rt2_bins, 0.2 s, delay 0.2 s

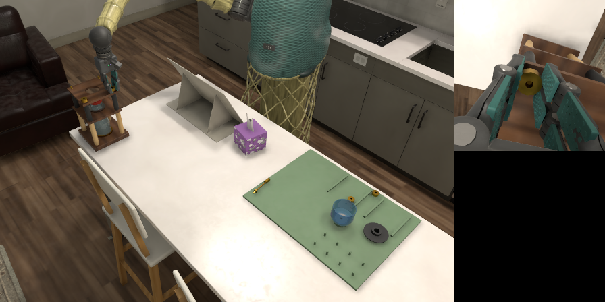R 813 -489 288, 0 1 -100, 93 -38 0, 23. Base. Camera 1890 628 1250, -66 -33 -67, -46 89 1

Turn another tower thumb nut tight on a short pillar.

0 128 128 128 127 128 104 255 128 128 128
